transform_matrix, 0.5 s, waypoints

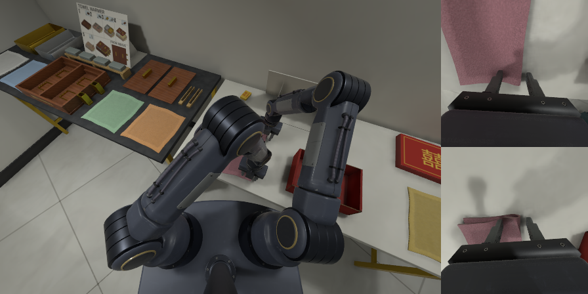R 543 -235 18, 0 1 -100, -42 -91 -1, 51. L 323 -136 18, 1 1 -100, -42 -91 -1, 51. Base. Head 0 60. Camera 40 -1 777, 50 0 -87, 0 -100 0
right matrix: 0.908 -0.419 0.004 0.543 -0.419 -0.908 0.006 -0.235 0.001 -0.008 -1.000 0.018; gripper: 0.051
left matrix: 0.907 -0.421 0.005 0.323 -0.421 -0.907 0.005 -0.136 0.002 -0.007 -1.000 0.018; gripper: 0.051
base: 0.000 0.000 0.000
head: 0.000 1.045

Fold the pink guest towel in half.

right matrix: 0.911 -0.412 0.002 0.541 -0.412 -0.911 -0.001 -0.238 0.003 0.000 -1.000 0.044; gripper: 0.050
left matrix: 0.904 -0.428 0.003 0.324 -0.428 -0.904 -0.001 -0.136 0.003 0.000 -1.000 0.044; gripper: 0.050
head: 0.000 1.044
